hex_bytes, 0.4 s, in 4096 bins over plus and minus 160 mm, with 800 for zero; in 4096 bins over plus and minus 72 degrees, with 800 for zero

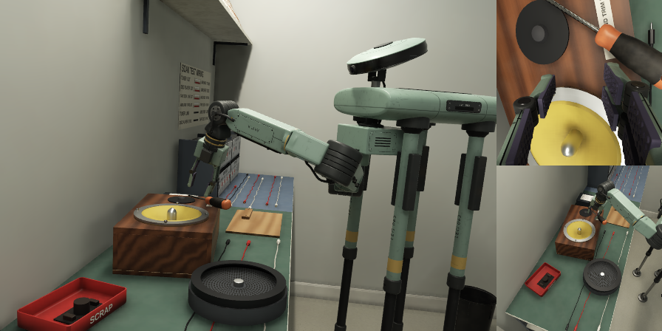R -130 267 1266, -26 93 26, 92 32 -22, 50. Base. Camera 462, 1 15 99, 100 -7 0

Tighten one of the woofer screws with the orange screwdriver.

8C39DE78B8D690A38E95E800800800
